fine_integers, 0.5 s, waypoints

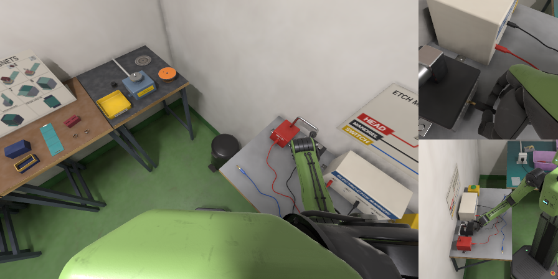R 404 -416 33, 38 -2 -92, -68 -68 -27, 1, tips 18 34 106, 20 56 108, 7 45 63, -10 43 56. Base. Camera 115 3 763, 48 2 -87, 4 -100 0
40372,-41636,3328,-27025,11881,-5492,111,1843,3425,10607,1960,5613,10785,661,4461,6308,-999,4269,5594,0,0,0

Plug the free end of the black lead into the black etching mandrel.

41320,-42487,3378,-27090,11911,-5384,0,2124,5192,9653,2272,3863,9535,663,4468,6306,-996,4226,5624,2,0,0
